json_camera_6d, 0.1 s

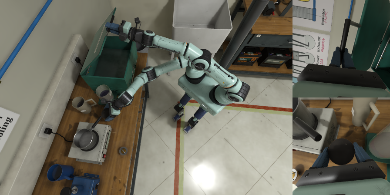R -258 106 959, -63 46 63, -21 -88 43, 75. L -201 -377 777, -95 -31 8, -6 42 91, 13. Camera 993, -6 -43 -90
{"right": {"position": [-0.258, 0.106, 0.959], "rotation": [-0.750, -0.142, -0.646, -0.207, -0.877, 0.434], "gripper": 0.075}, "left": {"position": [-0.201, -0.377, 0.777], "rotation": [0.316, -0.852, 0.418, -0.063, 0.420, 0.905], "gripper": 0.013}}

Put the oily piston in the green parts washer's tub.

{"right": {"position": [-0.242, 0.053, 0.912], "rotation": [-0.697, -0.212, -0.685, -0.164, -0.883, 0.439], "gripper": 0.065}, "left": {"position": [-0.203, -0.378, 0.775], "rotation": [0.310, -0.852, 0.421, -0.079, 0.418, 0.905], "gripper": 0.000}}
